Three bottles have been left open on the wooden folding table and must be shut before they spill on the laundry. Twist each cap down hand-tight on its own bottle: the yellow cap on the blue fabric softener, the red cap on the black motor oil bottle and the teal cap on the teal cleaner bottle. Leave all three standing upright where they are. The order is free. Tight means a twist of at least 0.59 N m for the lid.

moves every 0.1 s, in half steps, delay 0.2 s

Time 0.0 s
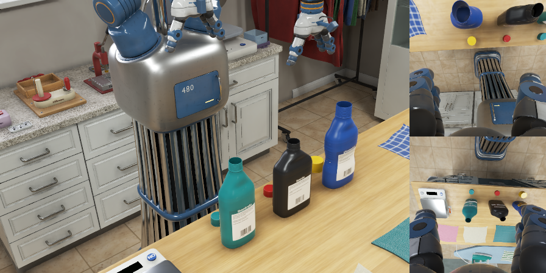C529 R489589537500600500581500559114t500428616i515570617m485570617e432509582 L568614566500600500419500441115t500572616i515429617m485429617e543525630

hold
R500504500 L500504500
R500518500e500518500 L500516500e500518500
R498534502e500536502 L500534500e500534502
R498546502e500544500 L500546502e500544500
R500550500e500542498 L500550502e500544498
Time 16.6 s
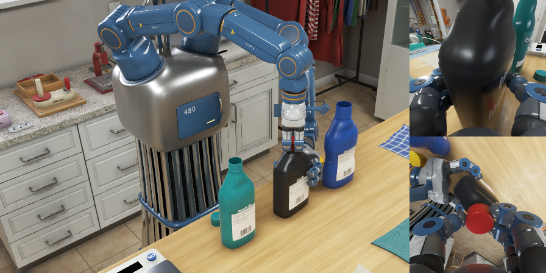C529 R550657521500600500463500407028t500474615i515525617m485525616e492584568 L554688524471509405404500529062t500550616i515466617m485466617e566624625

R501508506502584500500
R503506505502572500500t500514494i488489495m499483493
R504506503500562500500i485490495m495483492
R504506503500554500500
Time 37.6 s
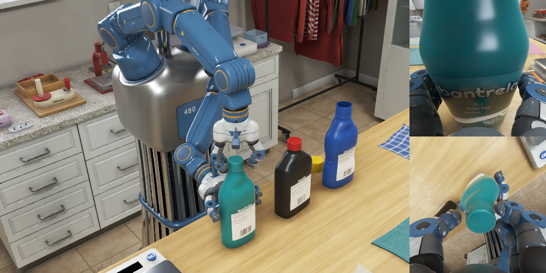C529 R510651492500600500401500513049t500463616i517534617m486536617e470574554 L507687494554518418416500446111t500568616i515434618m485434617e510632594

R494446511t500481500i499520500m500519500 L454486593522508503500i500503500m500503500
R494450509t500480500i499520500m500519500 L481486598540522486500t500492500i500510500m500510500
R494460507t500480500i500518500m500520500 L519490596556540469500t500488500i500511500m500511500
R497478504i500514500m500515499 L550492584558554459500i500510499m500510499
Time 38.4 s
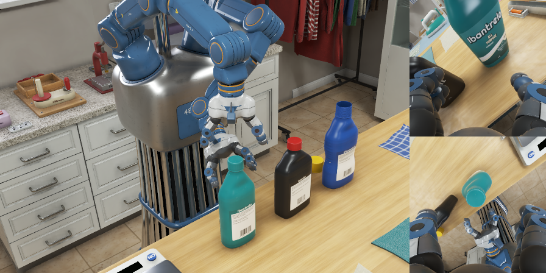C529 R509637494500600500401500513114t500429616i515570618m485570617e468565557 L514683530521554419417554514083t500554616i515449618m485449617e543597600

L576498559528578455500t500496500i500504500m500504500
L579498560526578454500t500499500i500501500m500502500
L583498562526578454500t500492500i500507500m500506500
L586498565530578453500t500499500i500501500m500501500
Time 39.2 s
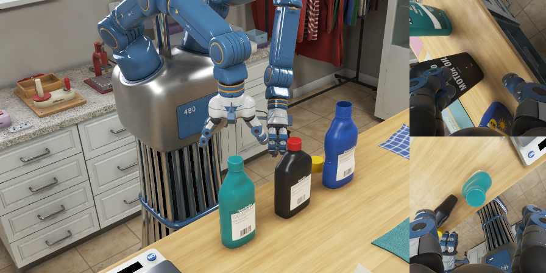C529 R509637494500600500401500513114t500428616i515571617m485570617e468565557 L551682556489587453528548583067t500545616i515456617m485456617e559569623

L596500567553570464500e512506511
L594516559550568474500
L584534548544560483500
L555548522529536490500
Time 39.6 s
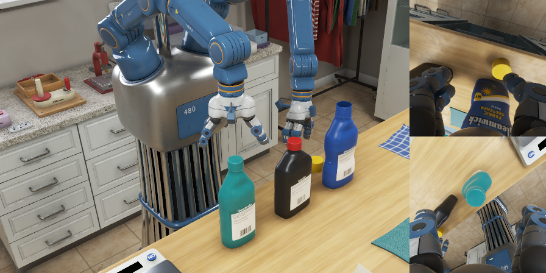C529 R509637494500600500401500513114t500428616i515571617m485570617e468565557 L568683569496599487571512570071t500547616i515454618m485454617e562571626

L525550499
L507532495
hold
hold
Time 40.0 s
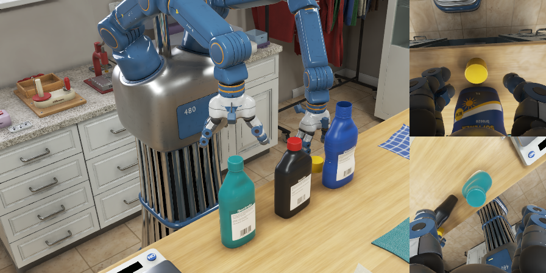C529 R509638494500600500401500513114t500428616i515571617m485570617e468565557 L576692571500600500581500558071t500547616i515454618m485454617e564581622

hold
L504508493t500498500i500502500m500502500
L507520487t500497500i500503500m500503500
L507536487t500498500i500502500m500502500
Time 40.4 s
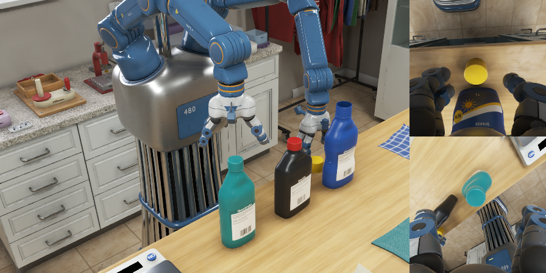C529 R509637494500600500401500513114t500428616i515571617m485570617e468565557 L577693570500600500581500558071t500547616i515454618m485454617e563582622

L506546489t500496500i500503500m500503500
L503546495t500490498i500508499m500508499
L500540500t500496500i500505500m500505500
L500528500t500495500i500505500m500505500
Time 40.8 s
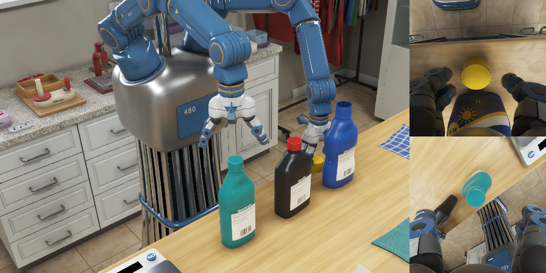C529 R509637494500600500401500513114t500428616i515571617m485570617e468565557 L578702568500600500581500559063t500543616i515457617m485458617e564591619

L500514500t500495500i500505500m500504500
L498506502t500495500i500505500m500505500
Lt500495500i500505500
Lt500495500i500505500m500505500
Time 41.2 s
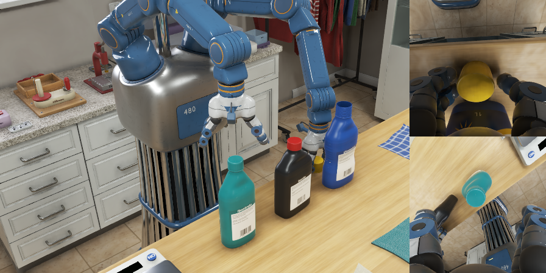C529 R509637494500600500401500513114t500428616i515571617m485570617e468565557 L578706568500600500581500559051t500537616i515463617m485463617e563595618

Lt500495500i500505500m500504500
Lt500495500i500505500m500504500
Lt500497499i500502499m500502500
Lt500490496i500508497m500507498
Lt500484493i500513495m500512496
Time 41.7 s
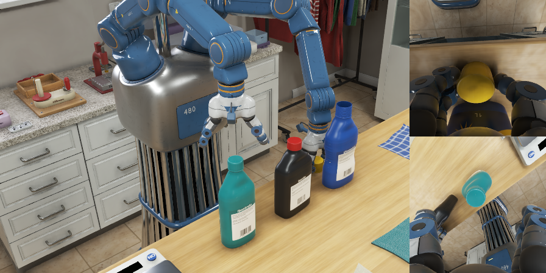C529 R509637494500600500401500513114t500428616i515571617m485570617e468565557 L578706568500600500581500559043t500533616i516467618m485467617e563595618

L500486502500496500500t500483492i499515495m500515495
L499464504500486500500t500483493i499515495m500515495
L497434505500476500500
L495406505500466500500
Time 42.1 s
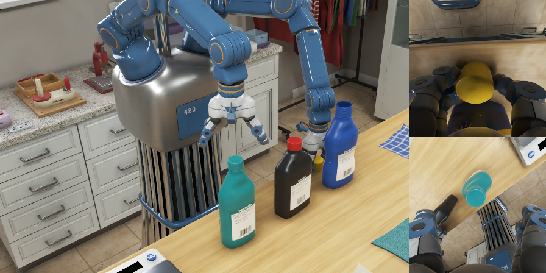C529 R509638494500600500401500513114t500428616i515571617m485570617e468565557 L578704568500600500579500561040t500530615i516468617m484468617e563591618

R505502507499500494500 L494390507500458500500m501515495
R514510519499496484500 L492382507500454500500
R527520536498492473500 L494380507500448500500
R540528553494490462500 L496380507502438502500
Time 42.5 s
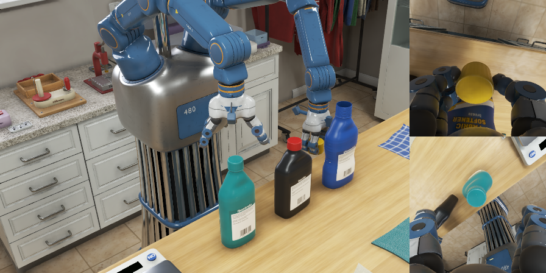C529 R510638495503600500401503513114t500428616i515571617m485570617e466562558 L577683569500600500560500580040t500530615i516468617m484468617e560572623

R550534564491488453500 L498388502502426502500
R555538571491486447500 L501404496500416500500
R558542574487484446500 L504420493500412500500
R560544574484486448500 L504430491502410500500
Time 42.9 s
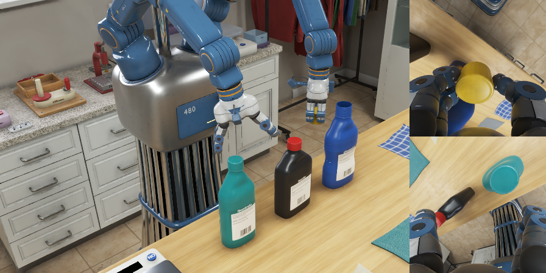C529 R520645507533594497406533503114t500428616i515571617m485570617e456554559 L576658570500600500512500599040t500530615i516468617m484468617e553556628

R560544574479488453500 L506436491502410500500i498515495m502515495
R560544574473490462500 L506442491500412500500
R564542577467494471500 L506446489500412500500
R565540579461498482500e543558482 L509448488500410500500
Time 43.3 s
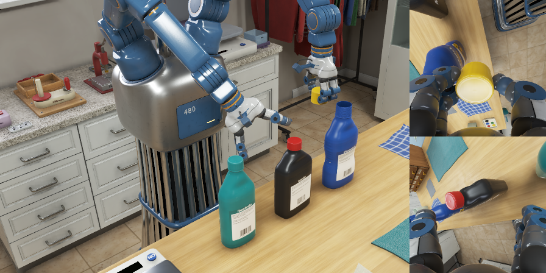C529 R533655523565575490424564487114t500428616i515571617m485570617e444564549 L578643568500600500447500585040t500530615i516468617m484468617e547550628

R567542579457502493500 L511456486500410500500
R569544582452506504500 L513462484500410500500
R567546579448510514500 L512468482500412500500
R563546579445512517500 L513474478500412500500
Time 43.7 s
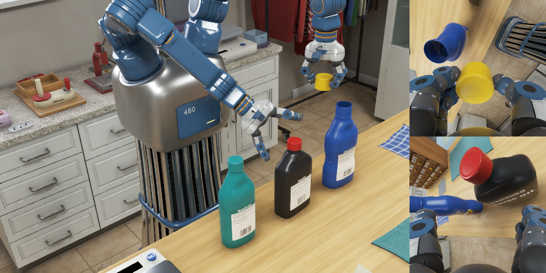C529 R547665540572563470431564467114t500428616i515571617m485570617e462573550 L579632565500600500405500531040t500530615i516468617m484468617e542548625

R563544579445512519500 L515480477500410500500
R563544579444512521500 L516484473500410500500
R566546575444514521500 L518490471500410500500i497515495m503515495
R567548571444514521500 L518494471500410500500
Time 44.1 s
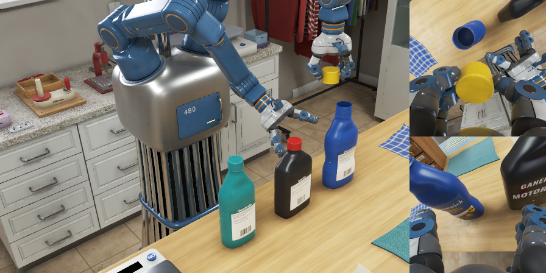C529 R561674557561553441421537452114t500428616i515571617m485570617e494583572 L583627560500600500407500464040t500530615i516468617m484468617e539552619

R565548552449514518500 L519496469500412498500
R563544521455512509500 L519496469500416498500
R551534490465508503500 L514496474500426500500
R532522472478502497500 L510498480500442500500
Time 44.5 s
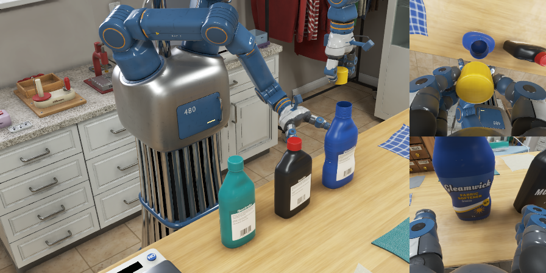C529 R576685570547533418412506452114t500428616i515571617m485570617e510607598 L587626553500600500450500413040t500530615i516468617m485468617e539561612

R518512473489500496500 L507498487500464500500
R507504485
R502500498
hold
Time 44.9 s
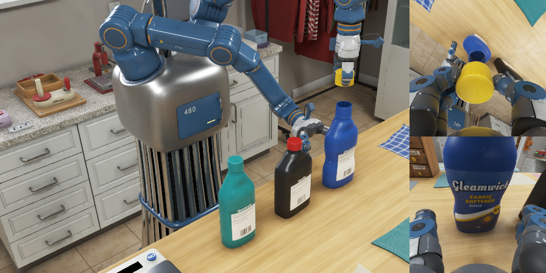C529 R582689565545520413411500454114t500428616i515571617m485570617e509619603 L589625549500600500485500401040t500530615i516468617m485468617e541567609

hold
hold
hold
R500502498
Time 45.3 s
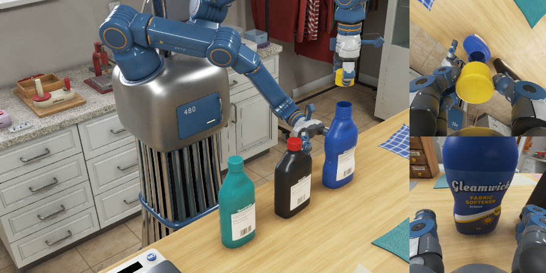C529 R582689565545520413411500454114t500428616i515571617m485570617e509619603 L589625549500600500485500401040t500530615i516468617m485468617e541566609

Lt500484493i496515494m504515494
hold
hold
R504500489495500497500 L500504500
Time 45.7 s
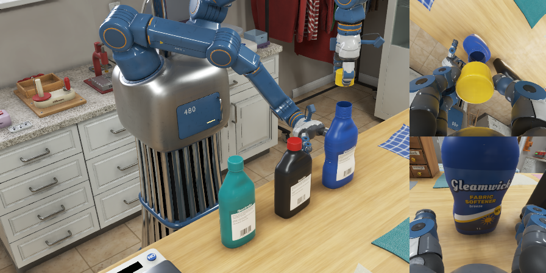C529 R582690565545520413411500454114t500428616i515571617m485570617e509619603 L589625549500600500485500401040t500530615i516468617m485468617e541566609

R509504475491500494500 L500508500
R515506466491500496500 L502514500
R518504461493500496500t500501500i500497500m500497500 L502518500
R519502459t500505500i500494500m500495500 L500522500
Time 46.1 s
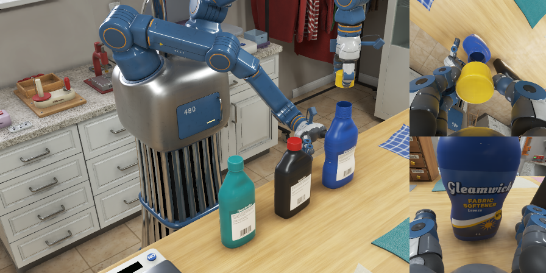C529 R585690560546514412411500454114t500428616i515571617m485570617e508626603 L590627549500600500485500401040t500530615i516468617m485468617e541567609

R520500461t500505500m500495500 L500526500
R516498473t500505500i500495500m500495500 L502524498
R508500483t500504500i500495500m500495500 L502520498
R504500493t500505500i500495500m500495500 L500514500
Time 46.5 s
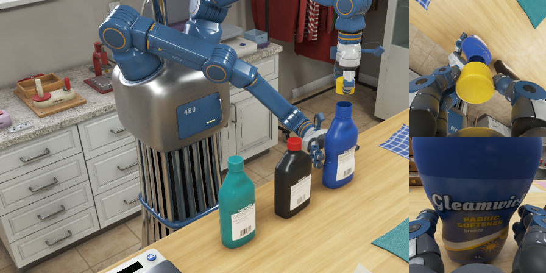C529 R589691552545512412411500454108t500433616i515564617m485564618e505634603 L590632548500600500485500401040t500530615i516468617m485468617e541569608

Ri500495500m500496500 L500508502
Rt500499500i500495500m500496500 L500502500
Ri500495500m500501500
Ri500498500
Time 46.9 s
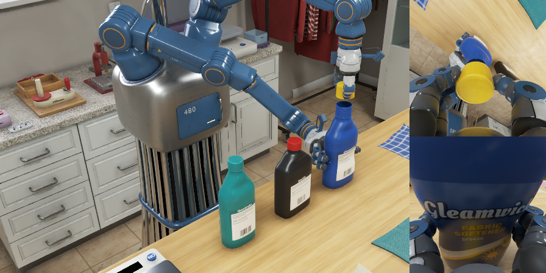C529 R589691551546512412411500454100t500436616i515559617m485560617e505635603 L590635548500600500485500401040t500530615i516468617m485468617e542570608

R500498502t500509502i500496501m500495501
Rt500519502i500490501m500487501 L500500502
Rt500524502i500483501m500482501
Ri500482501m500482501
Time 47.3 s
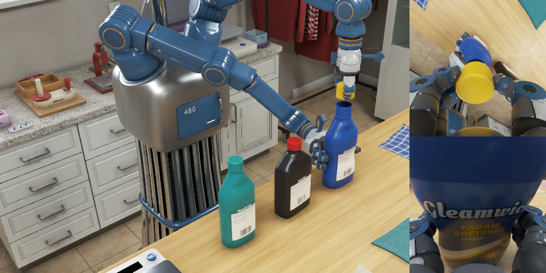C529 R589691551546512412411500454097t500438617i515558617m485559618e505635603 L590635548500600500485500401040t500530615i516468617m485468617e542570608

Rt500520501i500481501m500481501
L498496502
hold
L498498502
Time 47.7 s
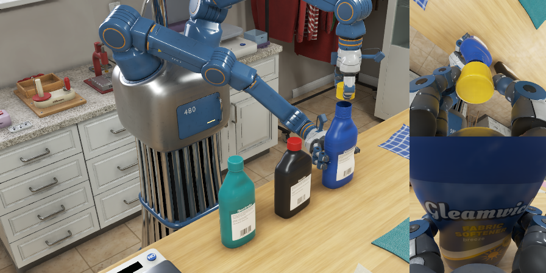C529 R589691551546512412411500454095t500441617i515558618m485559618e505635603 L590635548500600500485500401040t500530615i516468617m485468617e542570608

Li495515495m505515494
hold
L498498502
L498504502
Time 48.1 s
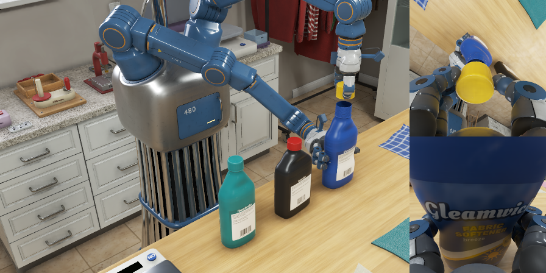C529 R589691551546512412411500454095t500441617i515558618m485559618e505635603 L590635548500600500485500401040t500530615i516468617m485468617e542570608

L498516502
L498522502
L498522502
L498518502
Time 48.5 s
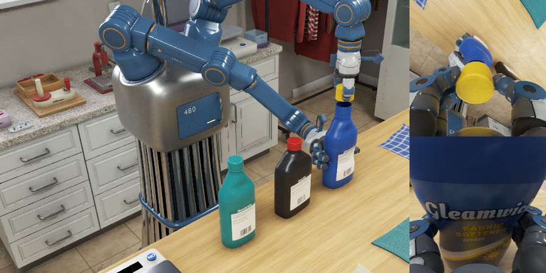C529 R589691551546512412411500454095t500441617i515558618m485559618e505635603 L590638549500600500485500401040t500530615i516468617m485468617e542570607

L498516502
L500510502
L502504502
L500500502
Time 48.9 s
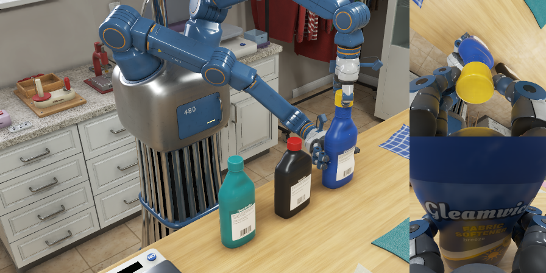C529 R589691551546512412411500454095t500441617i515558618m485559618e505635603 L590641549500600500485500401040t500530615i516468617m485468617e542571607

L495500503
hold
L496500499
Rt500519501i501481500m499481501 L499500496
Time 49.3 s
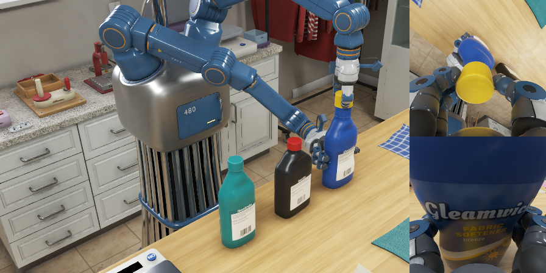C529 R589691551546512412411500454095t500441617i515558618m485559618e505635603 L590642549500600500485500401040t500530615i516468617m485468617e541570607

L503500496
L502500500
L500502502
L497500504
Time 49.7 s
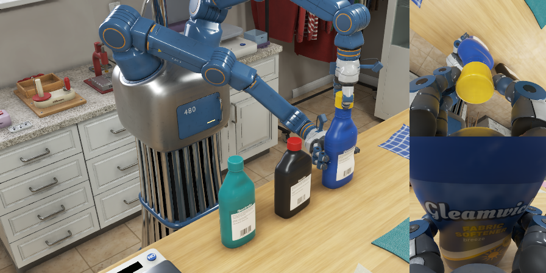C529 R589691551546512412411500454095t500441616i515558618m485559618e505635603 L590642548500600500485500401040t500530615i516468617m485468617e542572607

hold
hold
hold
L498510500
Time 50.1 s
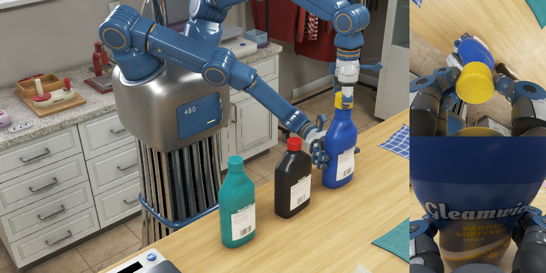C529 R589691551546512412411500454095t500441616i515558618m485559618e505635603 L590642549500600500485500401040t500530615i516468617m485468617e542571607

L498520500
L500524502
L500524502
L498520502
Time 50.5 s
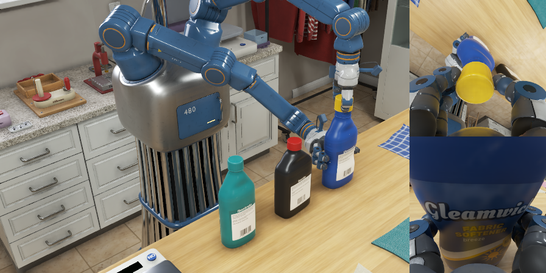C529 R589691551546512412411500454095t500441616i515558618m485559618e505635603 L590646549500600500485500401040t500530615i516468617m485468617e542573606

L498512502500502500500
L498504502500522500500
L498504502500544500500
L498504502500566500500
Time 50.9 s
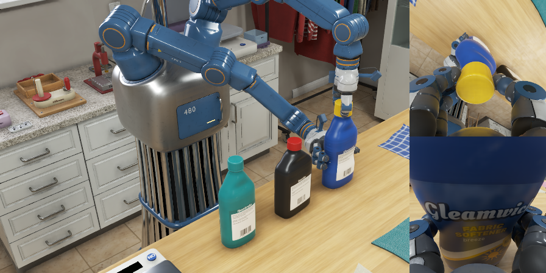C529 R589691551546512412411500454095t500441616i515558618m485559618e505635603 L590648549500600500478500402040t500531615i516468617m485468617e542574606

L498504502500586500500
L498504502500598502500
L497504504500604502500
L497504504498608502500
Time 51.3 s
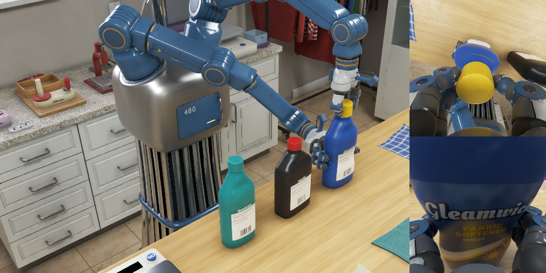C529 R589691551546512412411500454095t500441616i515557618m485559618e505635603 L590649549500600501427501432040t500531615i515468617m485468617e544573608

L499504504498608502500
L499504504500608500500
L499504504500608500500
L500504502500608502500
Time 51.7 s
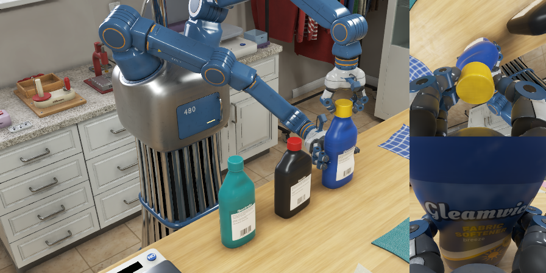C529 R589691551546512412411500454095t500441616i515558618m485559618e505635603 L589649549501600500400501507040t500531615i515468617m485469617e547572610

L500504502502608502500
L502504502502608500500
L502504502500608500500
L500504502500608502500
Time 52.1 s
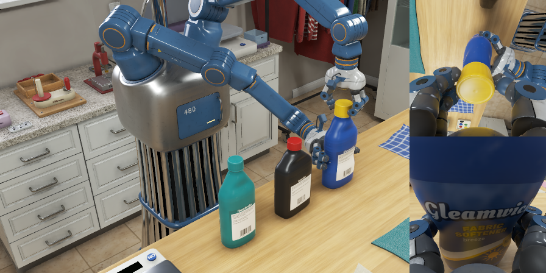C529 R589691551546512412411500454095t500441616i515557618m485559618e505635603 L590649550500600500436500577040t500531615i515468617m484469617e550572613

L500504502500608500500
L500504500500610500500t500484494i495515494m507515494
L500504500502610500500
L500504498502608500500
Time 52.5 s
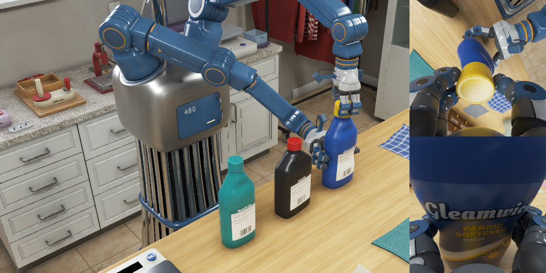C529 R589691551546512412411500454095t500441616i515558618m485559618e505635603 L590649550500600499513501599040t500531615i515469617m484469617e553573615

L500504498500608500500
L500504498500608500500
L498504500500606500500
L498504500500600500500
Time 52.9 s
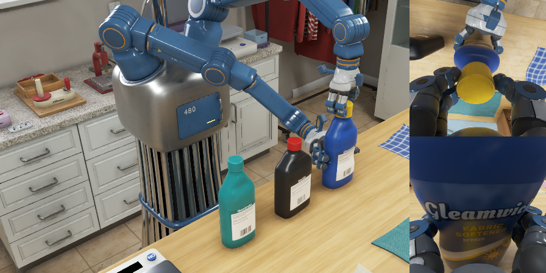C529 R589691551546512412411500454095t500441616i515558618m485559618e505635603 L591649550500600500586500550040t500531616i515469617m485469617e556576616

Ri502481500m499480501 L498504500500590500500
L498504502500580500500
L500504502500574500500i498515494
L500504500500568500500i502515494m511513494
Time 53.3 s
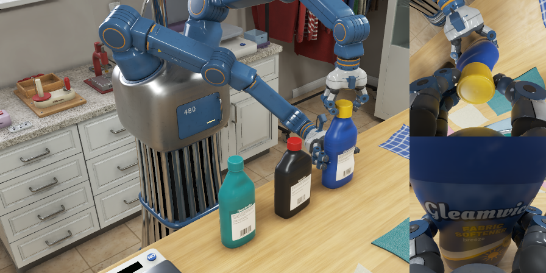C529 R589691551545512412411500455095t500441616i515558617m485559618e505635604 L591649550500600500599500489039t500531616i510468617m480471616e558577617

L500504500500564500500
L500502500500558500500i507518494m515511495
L500502500500554500500
L500502500500548498500
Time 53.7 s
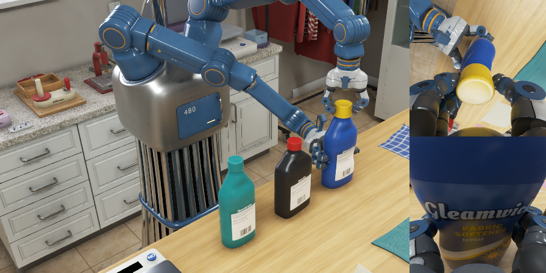C529 R589691551544512411410500456095t500440616i515558617m485559618e505636604 L591649549500600500588500453038t500530615i506466616m477472615e559578618

L502502500500538498500i510519494m518510495
L502502502500526500500
hold
Lt499485494i512520494m521509496
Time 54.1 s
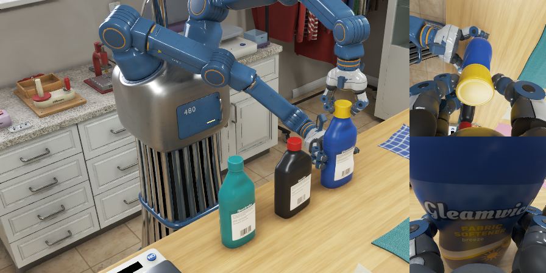C529 R589691551542512410410500457095t500440616i515557617m485559618e504636605 L591649549500600500576500435038t500530615i505466617m475473615e559579618

hold
Rt500514501i502486501m500486501 L500502500t499489495i507516495m513508497
Rt500505501i501495501m500495501 Lt500496499i502505499m502502499
Rt500499500i500501500m500501500 Lt500501500i499500500m500499500
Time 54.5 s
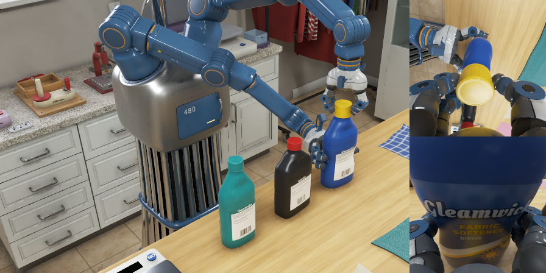C529 R588691551542512410410500457095t500440616i514557617m484558618e505636605 L591649549500600500575500434038t500530615i507466617m476473615e559579618

Rt500499500i500501500m500501500 Lt500501500i500499500
Rt500498500i500501500m500501500 Lt500502500i501498500m502498500
R504500499500494500500t500498500i500501500m500501500 Lt500502500i501498500m502497500
Rt500494500i501506501m500504501 Lt500507500i502495500m502493501
